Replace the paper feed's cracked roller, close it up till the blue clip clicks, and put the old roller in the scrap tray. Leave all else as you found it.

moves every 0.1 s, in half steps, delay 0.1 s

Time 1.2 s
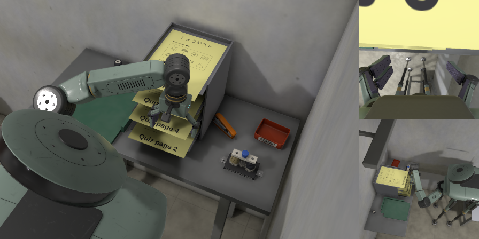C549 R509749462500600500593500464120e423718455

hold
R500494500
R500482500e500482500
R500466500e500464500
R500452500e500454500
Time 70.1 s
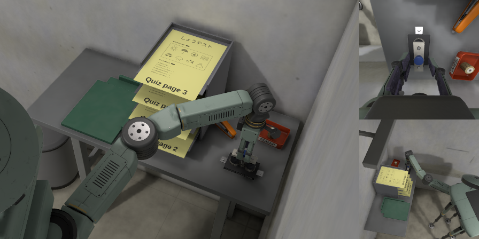C549 R570771460500600500540500592044e485722429

R500418500500500500540
R500414500500500500540
R500426500500500500540
R500454500501500502540
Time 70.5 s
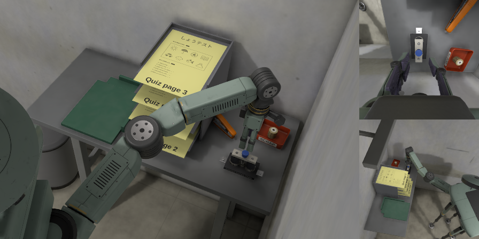C549 R570754460501600500540500592050e489715424

R500476500501500502540
R500490500500500500540
R500496500500500500540
R500500500500500500536
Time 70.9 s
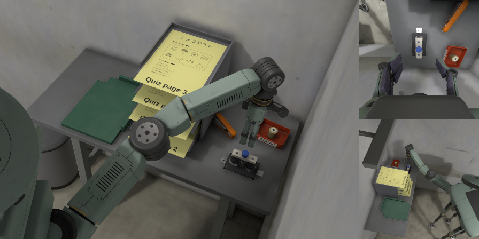C549 R570747460500600500540500592084e492712421

hold
hold
hold
hold
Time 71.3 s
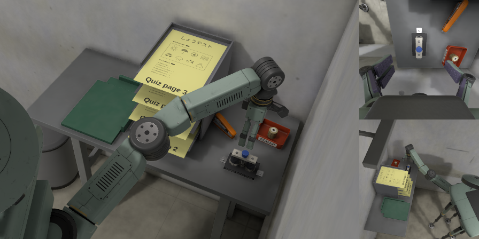C549 R570747460500600500540500592119e492712421

hold
hold
hold
hold
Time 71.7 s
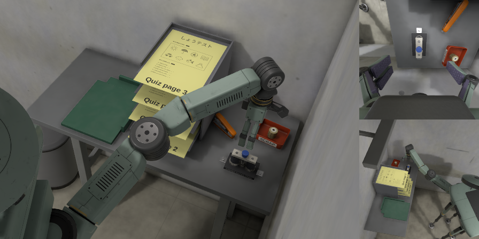C549 R570747460500600500540500592120e492712421

hold
hold
hold
hold
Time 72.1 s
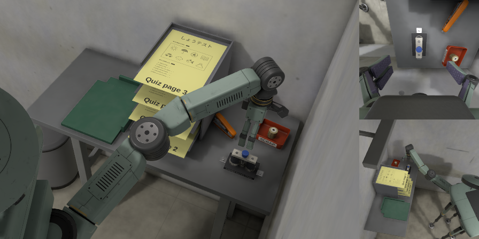C549 R570747460500600500540500592120e492712421

done
